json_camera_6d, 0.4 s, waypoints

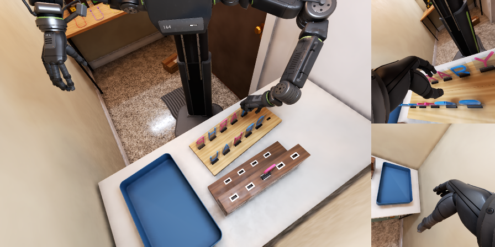R -315 -142 530, 14 53 84, -11 85 -51, 81, tips 13 -10 103, 18 89 104, 3 90 105, -11 90 102, -24 88 86. L 297 -64 828, 10 52 85, 86 39 -34, 40, tips 13 -13 105, 20 -66 106, 5 -66 105, -9 -33 56, -18 -32 50. Base. Camera 865, -14 -53 -84
{"right": {"position": [-0.315, -0.142, 0.530], "rotation": [0.985, 0.021, -0.174, -0.109, 0.851, -0.514], "gripper": 0.081, "thumb": [0.013, -0.010, 0.103], "index": [0.018, 0.089, 0.104], "middle": [0.003, 0.090, 0.105], "ring": [-0.011, 0.090, 0.102], "little": [-0.024, 0.088, 0.086]}, "left": {"position": [0.297, -0.064, 0.828], "rotation": [0.503, -0.763, 0.407, 0.859, 0.386, -0.338], "gripper": 0.040, "thumb": [0.013, -0.013, 0.105], "index": [0.020, -0.066, 0.106], "middle": [0.005, -0.066, 0.105], "ring": [-0.009, -0.033, 0.056], "little": [-0.018, -0.032, 0.050]}, "base": [0.000, 0.000, 0.000]}

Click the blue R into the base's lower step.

{"right": {"position": [-0.315, -0.142, 0.530], "rotation": [0.985, 0.021, -0.174, -0.109, 0.850, -0.515], "gripper": 0.081, "thumb": [0.013, -0.010, 0.103], "index": [0.018, 0.089, 0.104], "middle": [0.003, 0.090, 0.105], "ring": [-0.011, 0.090, 0.102], "little": [-0.024, 0.088, 0.086]}, "left": {"position": [0.301, -0.108, 0.891], "rotation": [0.797, -0.562, 0.221, 0.588, 0.641, -0.493], "gripper": 0.040, "thumb": [0.013, -0.012, 0.105], "index": [0.020, -0.066, 0.106], "middle": [0.005, -0.066, 0.106], "ring": [-0.009, -0.033, 0.056], "little": [-0.018, -0.032, 0.050]}, "base": [0.000, 0.000, 0.000]}
